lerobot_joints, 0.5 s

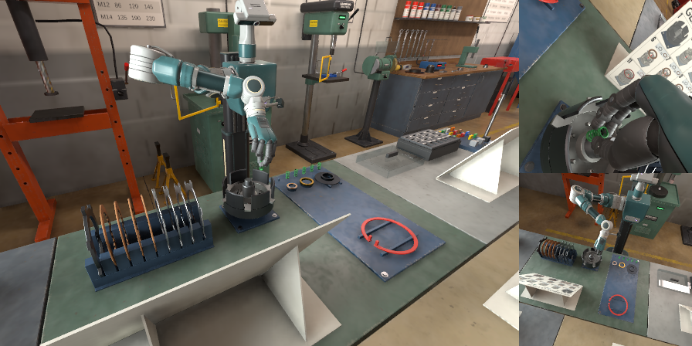R joints 122 55 -122 125 -117 72 -108, 505 -189 163, 0 -17 -99, 100 -2 0, 5, tips 15 36 124, 24 56 126, 7 56 125, -10 43 56, -22 42 51. Torso joints 696. Base. Camera 1120 -559 524, -75 44 -49, 50 87 2
{"j1.pos": 122.0, "j2.pos": 55.4, "j3.pos": -121.6, "j4.pos": 125.0, "j5.pos": -117.3, "j6.pos": 71.5, "j7.pos": -107.9, "grip.pos": 6, "thumb_x.pos": 14.9, "thumb_y.pos": 35.6, "thumb_z.pos": 124.0, "index_x.pos": 24.3, "index_y.pos": 56.0, "index_z.pos": 125.7, "middle_x.pos": 6.6, "middle_y.pos": 56.2, "middle_z.pos": 124.7, "ring_x.pos": -9.8, "ring_y.pos": 42.5, "ring_z.pos": 56.2, "little_x.pos": -21.9, "little_y.pos": 41.5, "little_z.pos": 50.8, "t1.pos": 696.0, "forward.pos": 0.0, "left.pos": 0.0, "turn_left.pos": 0.0}

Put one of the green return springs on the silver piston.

{"j1.pos": 114.1, "j2.pos": 57.4, "j3.pos": -124.4, "j4.pos": 121.9, "j5.pos": -127.0, "j6.pos": 63.9, "j7.pos": -110.0, "grip.pos": 0, "thumb_x.pos": 15.9, "thumb_y.pos": 42.4, "thumb_z.pos": 122.1, "index_x.pos": 23.3, "index_y.pos": 51.8, "index_z.pos": 123.6, "middle_x.pos": 5.6, "middle_y.pos": 53.1, "middle_z.pos": 123.5, "ring_x.pos": -10.7, "ring_y.pos": 42.4, "ring_z.pos": 56.3, "little_x.pos": -21.3, "little_y.pos": 40.8, "little_z.pos": 51.5, "t1.pos": 696.0, "forward.pos": 0.0, "left.pos": 0.0, "turn_left.pos": 0.0}
